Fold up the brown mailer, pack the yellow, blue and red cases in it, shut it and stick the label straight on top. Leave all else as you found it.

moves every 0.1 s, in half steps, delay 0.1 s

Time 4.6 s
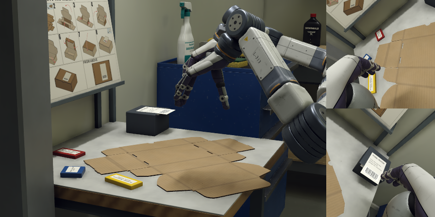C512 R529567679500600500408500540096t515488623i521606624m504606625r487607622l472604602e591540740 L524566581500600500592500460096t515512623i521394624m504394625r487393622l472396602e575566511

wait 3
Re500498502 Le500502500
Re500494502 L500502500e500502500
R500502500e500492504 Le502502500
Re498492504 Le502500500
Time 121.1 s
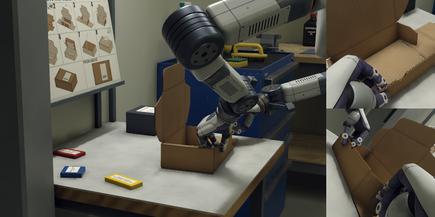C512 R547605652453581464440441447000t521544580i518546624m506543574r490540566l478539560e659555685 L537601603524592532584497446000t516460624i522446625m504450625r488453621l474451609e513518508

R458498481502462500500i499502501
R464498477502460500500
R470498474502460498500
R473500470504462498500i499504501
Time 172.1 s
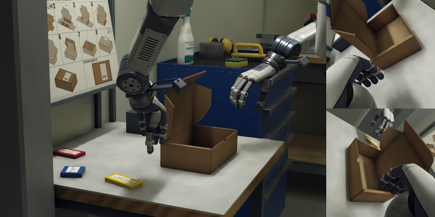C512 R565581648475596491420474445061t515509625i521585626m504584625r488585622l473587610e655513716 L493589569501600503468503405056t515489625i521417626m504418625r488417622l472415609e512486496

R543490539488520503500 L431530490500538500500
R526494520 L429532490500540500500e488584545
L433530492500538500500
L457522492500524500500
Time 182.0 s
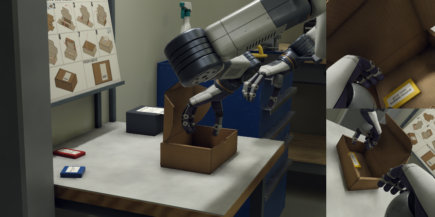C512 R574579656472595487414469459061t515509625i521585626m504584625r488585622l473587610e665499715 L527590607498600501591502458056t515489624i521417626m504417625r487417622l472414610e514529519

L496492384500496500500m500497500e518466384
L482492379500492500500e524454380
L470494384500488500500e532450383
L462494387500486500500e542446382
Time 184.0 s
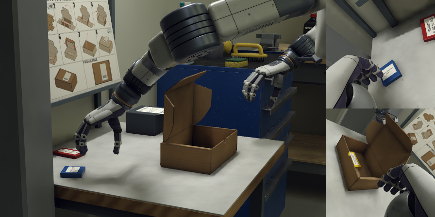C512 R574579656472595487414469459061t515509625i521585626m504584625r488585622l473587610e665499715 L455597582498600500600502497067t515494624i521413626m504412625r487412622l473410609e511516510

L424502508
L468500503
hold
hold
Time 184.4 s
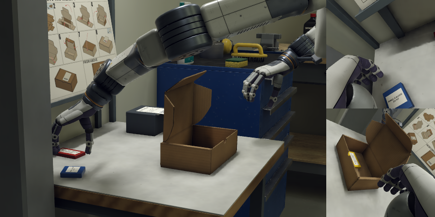C512 R574579656472595487414469459061t515509625i521585626m504584625r488585622l473587610e665499715 L439597584498600500600502497067t515494624i521412626m504412625r487412622l473410609e509517520

hold
hold
hold
L500502500
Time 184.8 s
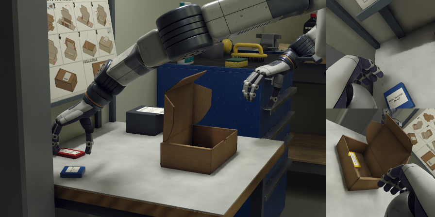C512 R574579656472595487414469459061t515509625i521585626m504584625r488585622l473587610e665499715 L439597584497600500600503497067t515494624i521412626m504412625r487412622l473410609e509517520

hold
hold
hold
L500526504
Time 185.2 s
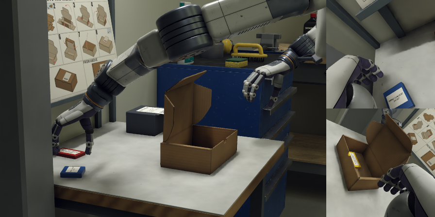C512 R574579656472595487414469459061t515509625i521585626m504584625r488585622l473587610e665499715 L439598584497600500600503497067t515494624i521412626m504412625r487412622l473410609e509517520

L503550508
L505562508
L502552506
L500542502
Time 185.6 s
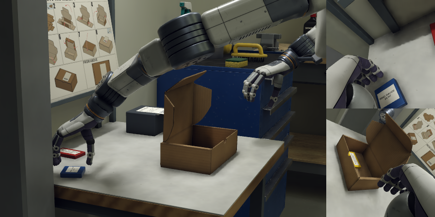C512 R574579656472595487414469459061t515509625i521585626m504584625r488585622l473587610e665499715 L440607585498600500600502497067t515494624i521412626m504412625r487412622l473410609e511523524

L500536500
L500522500
hold
hold
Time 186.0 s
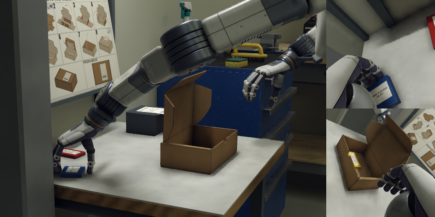C512 R574579656472595487414469459061t515509625i521585626m504584625r488585622l473587610e665499715 L440611585497600500600503497067t515494624i521412626m504412625r487412622l473410609e512525526

Lt501493500i500505500m500506500r500506500l500506501
Lt501487500i500511500m500512500r500512500l500512500
Li500511500m500512500l500511500
Lt501496501i500500499m500500499r500504500l500503500
Lt501492500i500500499m500499500r500501500l500501500
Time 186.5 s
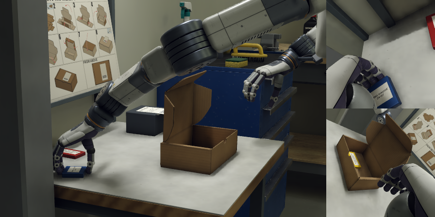C512 R574579656472595487414469459061t515509625i521585626m504584625r488585622l473587610e665500715 L440611585498600500600502497053t515490624i521421626m504422626r487422622l473421609e512525526

Lt501487499i500502499m500500499r500501500
Lt501486499i500505500m500503500l500501500
Lt501486499i500505500m500503500l500501500
Li500506500m500504500l500501500
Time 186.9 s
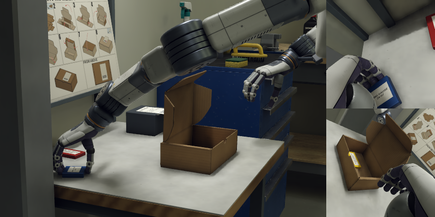C512 R574579656472595487414469459061t515509625i521585626m504584625r488585622l473587610e665500715 L440611585498600500600502497052t515488624i521421625m504421625r487421622l473422609e512525526

Lr501503499l500502500
Lt501486499
hold
L498490498r500502500
L498460498e490474481
L502434500e487460467
L512422499e489456461
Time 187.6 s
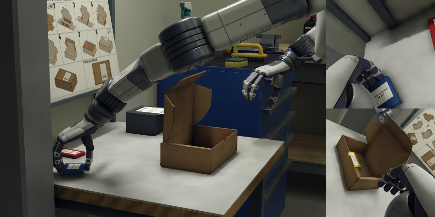C512 R573579656472595487414469459061t515509625i521585626m504584625r488585622l473587610e665499715 L440605585497600500600503497052t516487625i521421625m504421626r487422622l473424609e510521523

L540438493e496468452
L573462488e505478439
L603486481t499487498i500507499m500504499e514492433
L615494480e519496434
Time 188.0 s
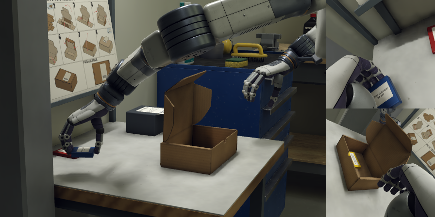C512 R574579656472595487414469459061t515509625i521585626m504584625r488585622l473587610e665499715 L450597584497600500600503497052t516487625i521420625m504421626r487422622l473424609e510517515

L612490475500502498500e521496436
L609486463500506498500e522490432
L602478449500508498500e528484423
L599474442500510498500e533478419
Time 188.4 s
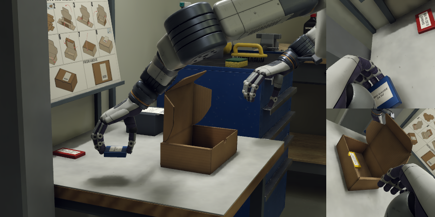C512 R574579656472595487414469459061t515509625i521585626m504584625r488585622l473587610e665500715 L471594578497600500600503494052t515488624i521421625m504421625r487422622l473424609e514516502

L595474438500510498500e538476421
L595472436500510500500e542474422
L598476448500512500500
L606482469500516498500
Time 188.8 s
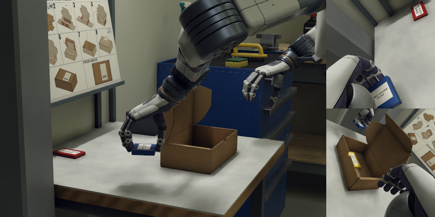C512 R574579656472595487414469459061t515509625i521585626m504584625r488585622l473587610e665500715 L492589565496600501599504487052t515488624i521421625m504421625r487422622l473424609e523510483

L611490489498522498500
L616496500498524498500
L604500521500524500500e502516504
L585502551500520498500e479530538
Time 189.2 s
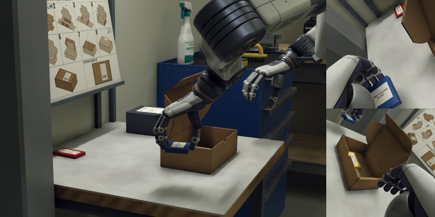C512 R574579656472595487414469459061t515509625i521585626m504584625r488585622l473587610e665499715 L513587564497600500596503473052t515488624i521421625m504421625r487422622l473424609e527512479

L563504581500518498500e460544574
L544506599500514498500e454550594
L537506609500514500500e455552610
L535504611500512500500e463550615
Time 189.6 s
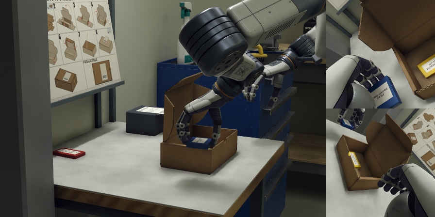C512 R574579656472595487414469459061t515509625i521585626m504584625r488585622l473587610e665499715 L524588582497600501593503462052t515488624i521421625m504421625r487422622l473424609e519521496

L535504611500510500500e472548619
L534504614e480546624
L530504614e488540625
L528504614e498536625
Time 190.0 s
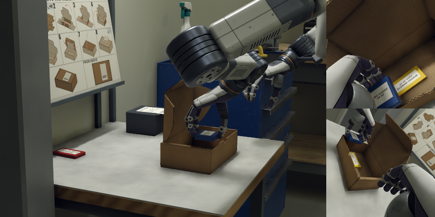C512 R574579656472595487414469459061t515509625i521585626m504584625r488585622l473587610e665500715 L529589601498600501591503458052t515488624i521421625m504421625r487422622l473424609e515528513

L525506612e506530618
L523510608e513528611
L513528583e517524581
L498558548e519526541
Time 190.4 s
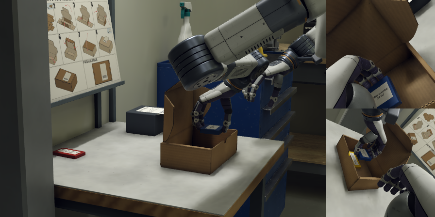C512 R574579656472595487414469459061t515509625i521585626m504584625r488585622l473587610e665499715 L535592624498600501591502458052t515488624i521421625m504421625r487422622l473424609e517535541

L487580517e519526508
L484582503e518526498
L488568501e516522497
L496552500e514518499
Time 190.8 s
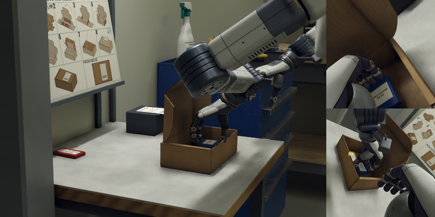C512 R574579656472595487414469459061t515509625i521585626m504584625r488585622l473587610e665499715 L532605627498600501591502458052t515488624i521421625m504421625r487422622l473424609e520539542

L500534500
hold
hold
hold
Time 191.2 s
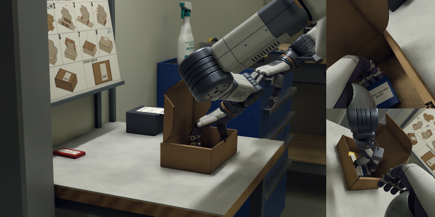C512 R574579656472595487414469459061t515509625i521585626m504584625r488585622l473587610e665499715 L532610627497600501591503458051t515487624i521421625m504421625r487422622l473424609e522541542

L500510498
L498500500
hold
hold
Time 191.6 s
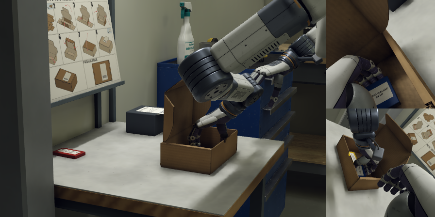C512 R574579656472595487414469459061t515509625i521585626m504584625r488585622l473587610e665500715 L532610627498600501591503458052t515488624i521421625m504421625r487422622l473424609e522542542

L500500500
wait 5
Lt500490500i500504500m501503500r500501500
Lt500497500i500502500m500501500
Lt500501500i500499500m500499500r500499500l500499500
Lt500503500i500497500m500497500r500497500l500496500
Lt500505500i500495500m500495500r500495500l500494500
hold
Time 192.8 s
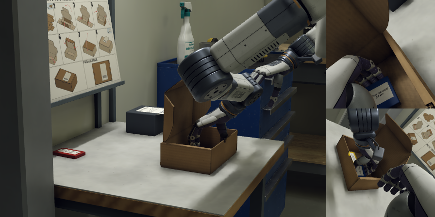C512 R574579656472595487414469459061t515509625i521585626m504584625r488585622l473587610e665499715 L532610627498600501591503458056t515490624i521419625m504419626r487420622l473421609e522541542

Lt500502500m500496500r500495500l500495500
hold
L500494500t500499500m500499500
L504464498l500498500
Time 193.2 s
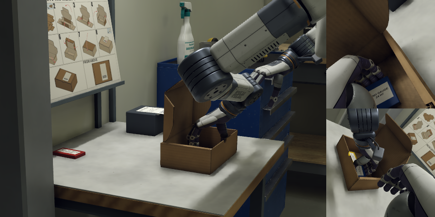C512 R574579656472595487414469459061t515509625i521585626m504584625r488585622l473587610e665499715 L532610627497600501591503458063t515493624i521415625m504415626r487415622l473415609e522542542

L509428493l500498500
L515402491l500497500e476466498
L517402491e476464502
L512434495
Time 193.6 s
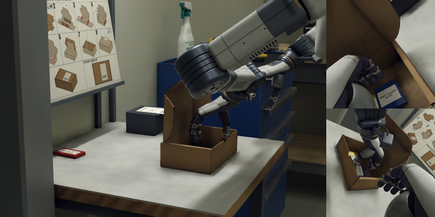C512 R574579656472595487414469459061t515509625i521585626m504584625r488585622l473587610e665499715 L534599626498600501591503458062t514492624i521415625m504415626r487414622l473413609e519538541

L506472498
hold
hold
hold
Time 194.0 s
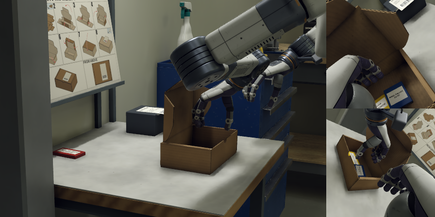C512 R574579656472595487414469459061t515509625i521585626m504584625r488585622l473587610e665500715 L535590625498600501591503458062t514492624i521415625m504415626r487414622l473412609e517535542

hold
hold
L500498502
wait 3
L490498457
